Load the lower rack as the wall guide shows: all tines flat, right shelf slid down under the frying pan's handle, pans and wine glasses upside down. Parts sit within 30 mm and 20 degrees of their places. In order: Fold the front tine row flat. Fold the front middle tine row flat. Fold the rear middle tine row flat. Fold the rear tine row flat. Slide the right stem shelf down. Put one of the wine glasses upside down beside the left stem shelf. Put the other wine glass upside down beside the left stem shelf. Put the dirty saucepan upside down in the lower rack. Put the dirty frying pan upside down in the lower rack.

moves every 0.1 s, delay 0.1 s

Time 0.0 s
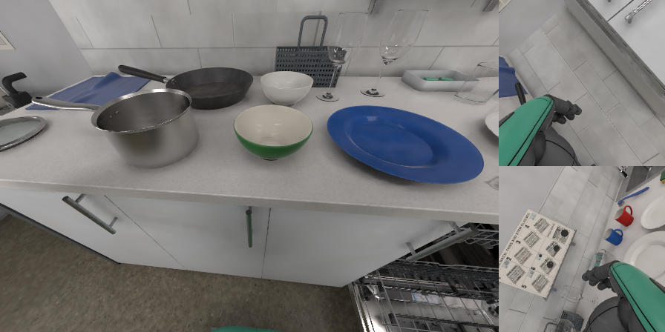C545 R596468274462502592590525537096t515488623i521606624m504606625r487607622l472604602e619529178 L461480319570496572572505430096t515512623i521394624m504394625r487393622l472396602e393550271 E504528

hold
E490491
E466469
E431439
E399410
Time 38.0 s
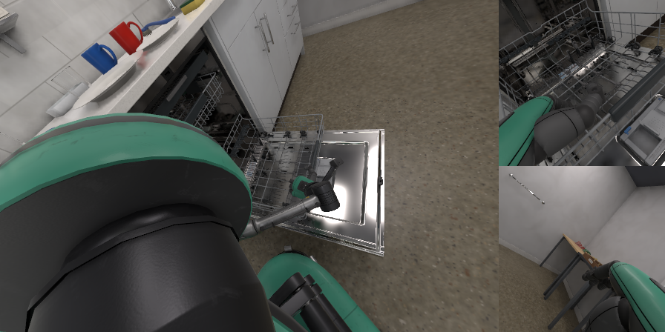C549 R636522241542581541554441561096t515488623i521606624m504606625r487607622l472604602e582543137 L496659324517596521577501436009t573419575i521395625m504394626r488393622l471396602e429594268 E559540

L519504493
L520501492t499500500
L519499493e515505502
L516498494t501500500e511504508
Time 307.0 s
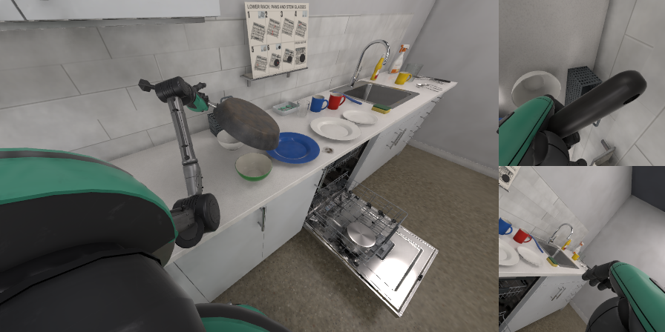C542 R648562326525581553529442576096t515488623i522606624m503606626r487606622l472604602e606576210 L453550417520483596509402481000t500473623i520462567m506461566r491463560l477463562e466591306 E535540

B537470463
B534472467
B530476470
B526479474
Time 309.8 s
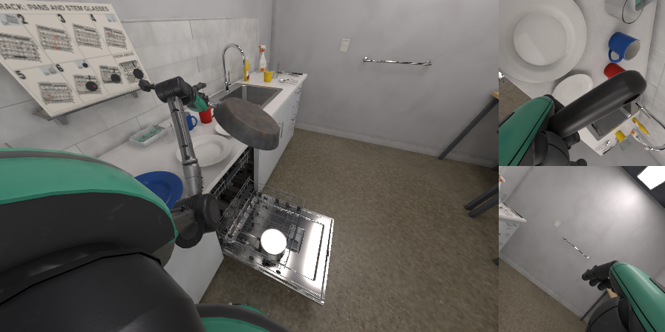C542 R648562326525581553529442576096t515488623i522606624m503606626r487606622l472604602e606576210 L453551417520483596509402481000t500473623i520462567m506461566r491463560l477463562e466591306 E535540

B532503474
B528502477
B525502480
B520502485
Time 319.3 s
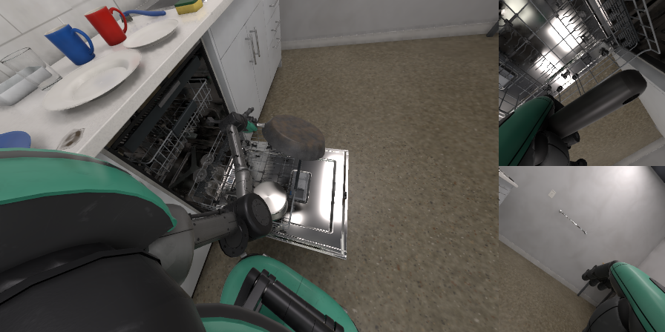C556 R627550302523582552527443578096t515488623i522606624m503606626r487606622l472604602e600572189 L475623400530509595501400509000t500473623i520462567m506461566r491463560l477462562e479590273 E535540

R499520499e507528503 L500519500498500495500m500498498r499499499e511530502
R499517499501499500500e508527504 L500515501m499497497r498498498e511529503
R499514498e509526505 L500513500r498497498e512529504
R499509498501500500500e508520505 L501508500e511523504
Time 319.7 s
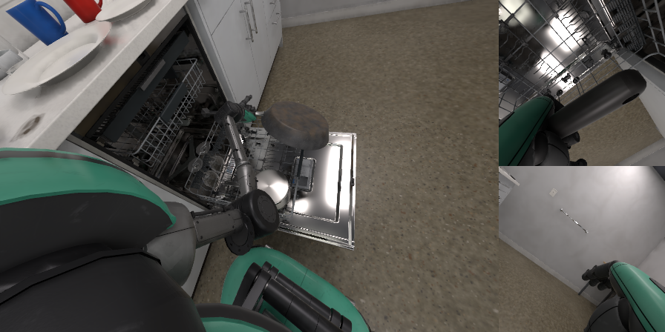C559 R623544298522582553526443578096t515488623i522606624m503606626r487606622l472604602e600570187 L469617394528508596501400508000t500473623i520462567m505461566r490464560l477462562e479589268 E535540

R500504498e506512503 L500503500m500498496r499497497e509513504
R499499498e503504501 L500498501498500494500r500497497e506503503
R499499498 L500498500m501498496r501497497e504499502
Le502498501
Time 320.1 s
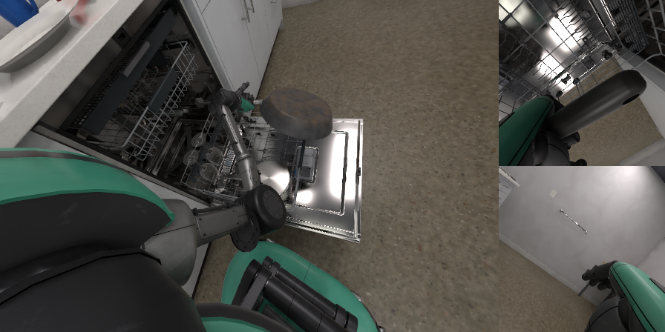C560 R620537296521581554525442578096t515488623i522606624m503606626r487606622l472604602e601566186 L466610390527507596500400508000t500474623i520462567m505461565r489463559l477462562e480586266 E535540

R500502500500500500500 L499500499
hold
hold
hold
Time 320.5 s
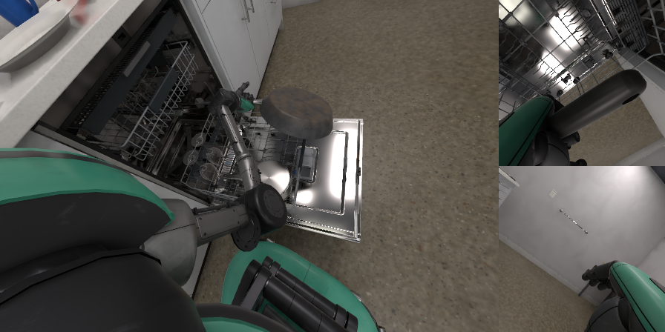C560 R620537296522581554525442577096t515488623i522606624m503606626r487606622l472604602e602566186 L465610390527507596500400508000t500474623i520462567m506461565r490463559l477462562e480586266 E535540

hold
hold
hold
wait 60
L483496511498501497500e477506509
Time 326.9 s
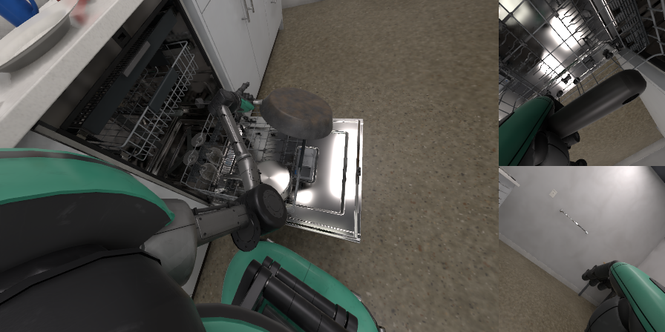C560 R620537296521581554525442578096t515488623i522606624m503606626r487606622l472604602e601566186 L465610390527507596500400508000t500474623i520462567m506461565r490463559l477462562e480586266 E535540

L466495523499501499500e453512518
L454495529499501500500e440511524
R499499499 L457497527499502499500e451503524
L465504520499502498500e467498520
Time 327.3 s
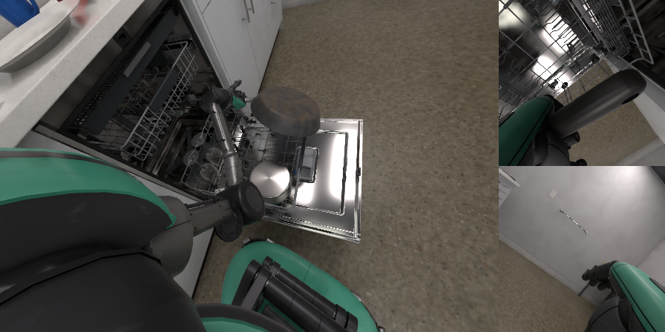C560 R620537296521581554525442578096t515488623i522606624m503606626r487606622l472604602e602567186 L455610398528507596504400506000t500474623i520462567m506461565r490463559l477462562e466590272 E535540

L475514513e480496513
L485526507497501496500e488497507
L490530504e491497504
L494531501e493498502
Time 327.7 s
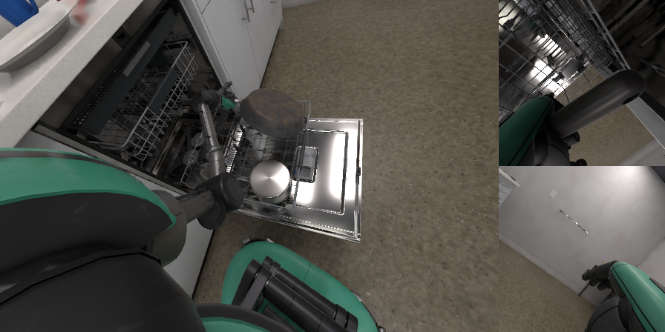C560 R620537296521581554525442578096t515488623i522606624m503606626r487606622l472604602e602566186 L444615404529506595506400504000t500474623i520462567m506461565r490463559l477462562e455589278 E535540

L496528499e494498501
L497526499e495497502
L498526499e494497504
L497526500e494496506
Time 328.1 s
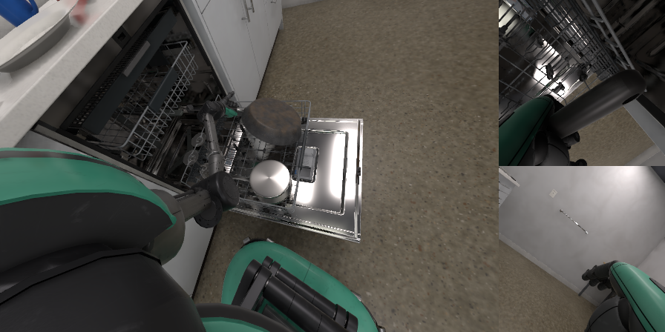C560 R620537296521581554525442578096t515488623i522606624m503606626r487606622l472604602e602566186 L443628405530506595507400504000t500474623i520462567m506461565r490463559l477462562e453589278 E535540

L497526500496500494500e493495507
L498525500e492493508
L499523500e492493509
L499514499e495494506
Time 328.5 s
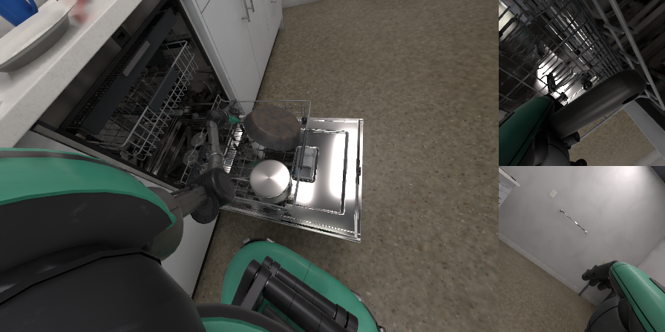C560 R620537296521581554525442578096t515488623i522606624m503606626r487606622l472604602e602566186 L442640405530506595505400504000t500474623i520462567m506461565r490463559l477462562e450588281 E535540

Le497497503
hold
hold
hold
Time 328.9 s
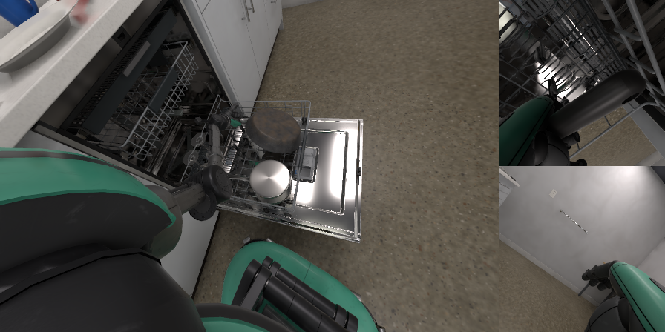C560 R620537296521581554525442578096t515488623i522606624m503606626r487606622l472604602e602566186 L442644405530506595505400505000t500474623i520462567m506461565r490463559l477463562e449587282 E535540

hold
hold
hold
hold
hold
L500498500
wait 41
Lt498505500i500502503m500501503r500502503l500501503
Lt497502498i500501504m500499508r500500507l500498506
Li501500506m501499508r500500508l501498506
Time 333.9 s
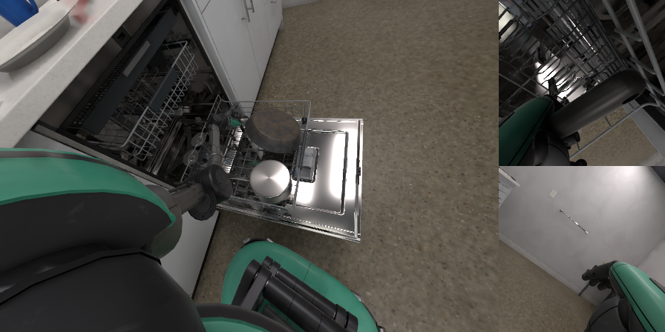C560 R620537296521581554525442578096t515488623i522606624m503606626r487606622l472604602e602566186 L442644405530506595505400505000t499475623i520462568m506462566r490464560l477463563e449587282 E535540

L499498500498500497500i502499507m501498508r500499508l501497506
Li502499507m500498508r500499508l501497506
Li501500506m500497509r500498508l500497506
Lt500501500i499502503m499498508r500498508l499496506
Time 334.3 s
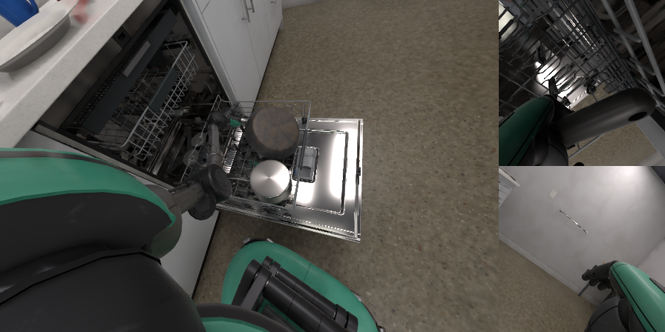C560 R620537296521581554525442578096t515488623i522606624m503606626r487606622l472604602e602566186 L442644405530506595504400505000t496476621i522462577m507460577r490464571l478459571e449587283 E535540

Lt500502499i499503501r500497508l499496506
Li499503501m500501504r500498507l499497505
Li499503502m500501504r500500505l501504501
L501500500502500503500i499502503m500501504r500501504l501505500
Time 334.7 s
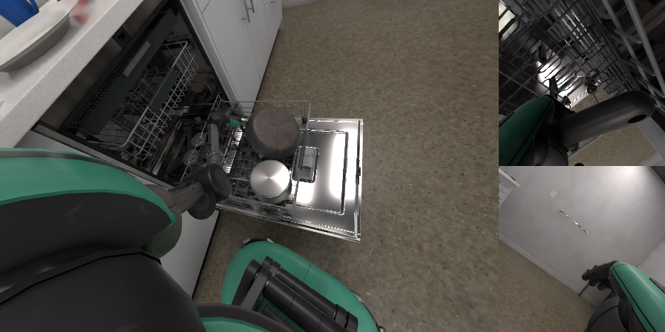C560 R620537296521581554525442578096t515488623i522606624m503606626r487606622l472604602e602566186 L442644405530506595502400506001t497478620i521465580m506459586r490461581l476454579e449587283 E535540

Li499501503m500501504r500501504l502504500
Li500501504m500501504r500500504l503504500
L499499499499499500500i500501504m500501504r500500504l502503501
Li500501504m500500504r500500504l502502502
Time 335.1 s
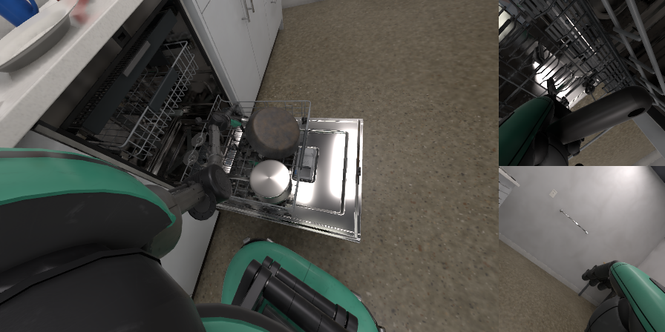C560 R620537296521581554525442578096t515488623i522606624m503606626r487606622l472604602e602566186 L442644405530505595505400503000t497478620i520467584m506460591r490462587l477460580e449587282 E535540

Li500500504m500500504r500500504l500498505
Li500500504m500500504r500500504l499494507
L499500498494500502500i500500504m500500504r500500504l499494507
L497503496488499504500i500500504m500500504r500500504l499493506
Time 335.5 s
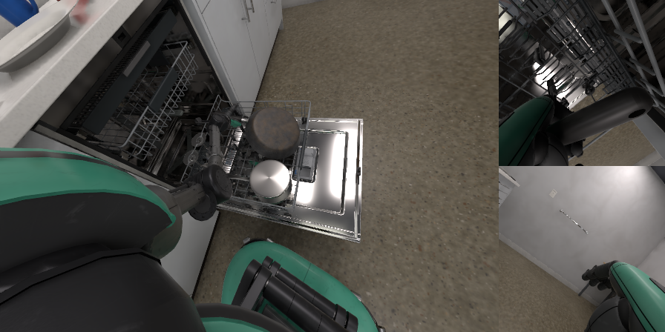C560 R620537296521581554525442578096t515488623i522606624m503606626r487606622l472604602e602566186 L442644405529505595506400504000t497478620i520468590m506460597r490462592l479458586e449588282 E535540

L496505495484498506500i500500504m500499504r500500504l499495505
L496505495483498506500i500500504m500499504r500500504l500497504
L496504495483497506500i500499504m500499504r500499504l501502502
L495503494483497507500i500499504m499499504r500499504l502505501
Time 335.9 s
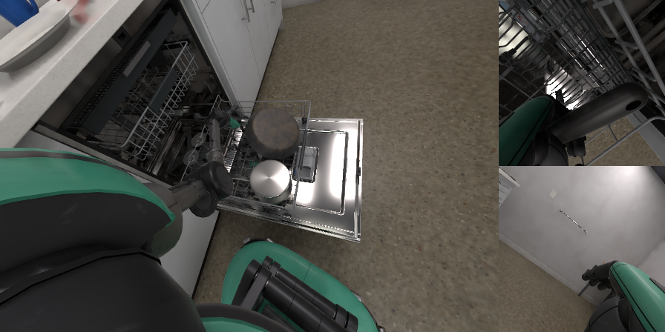C560 R620537296521581554525442578096t515488623i522606624m503606626r487606622l472604602e602566186 L440647403527524593513403522000t497478620i520468595m506460602r490462598l477451593e450586285 E535540

L495501494483498507500i500499504m499499504r500499504
L495500494483498506500i500499504m500499504r500499504l502505500
L496499495483498506500i500499504m500499504r499499504l502505500
L497498495483498506500i500499504m500499504r499498504l502503501
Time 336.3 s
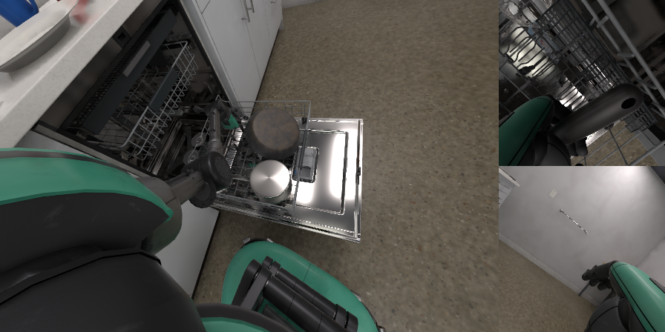C560 R620537296521581554525442578096t515488623i522606624m503606626r487606622l472604602e602566186 L438650400520547586521412543001t496478620i520467601m505458607r490461603l477455595e450582290 E535540

L497499495484498506500i500499504m500499504r500498504l501499503
L497502495485498505500i500499504m500498504r500498504l499494505
L497509497489498504500i500498504m500498504r500498504l498491505
L499517499i500498504m500498504r500498504l498490505e488465528
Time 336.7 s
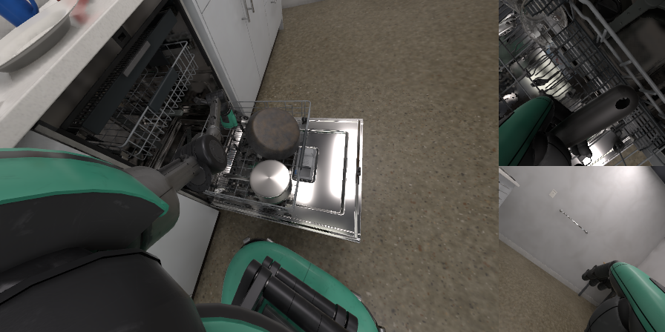C560 R620537296521581554525442578096t515488623i522606624m503606626r487606622l472604602e602566186 L436651398513566574527426561002t496478620i520465606m505457613r490458609l478454599e449575298 E535540

L500515498498500500500i500497504m499498504r499498504l499489504e489471521
L500505498i500498504m499498504r499497504l500493502e494485510
Li500499503m500498503l502501500e499497502
Ll502506498
